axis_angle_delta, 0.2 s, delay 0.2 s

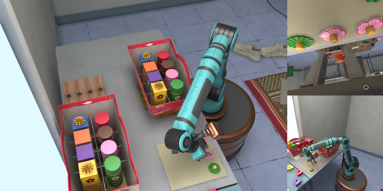R 557 393 45, -65 24 -72, -35 -94 0, 30. Base. Camera 1160 734 1188, -38 -51 -77, -81 59 1

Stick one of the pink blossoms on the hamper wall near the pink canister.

position: -0.4 0.1 -0.9; gripper: 2.5
base: 0.0 0.0 0.0
